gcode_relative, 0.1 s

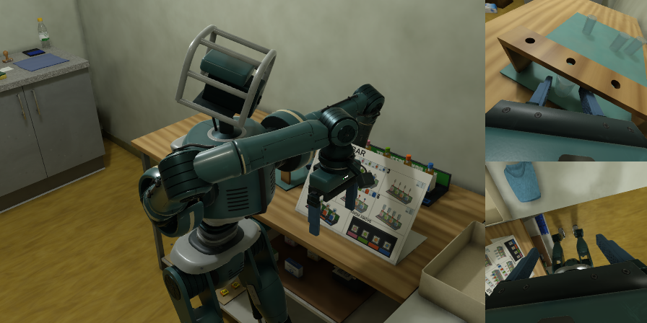R 414 -49 446, 0 0 -100, 0 -100 0, 110. L -166 607 61, -83 -18 -53, -20 98 0, 52. Base. Camera 913 -748 1073, -64 58 -50, 69 72 -4

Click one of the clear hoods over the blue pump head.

T2 G91 G1 X-2.1 Y0.0 Z-2.3
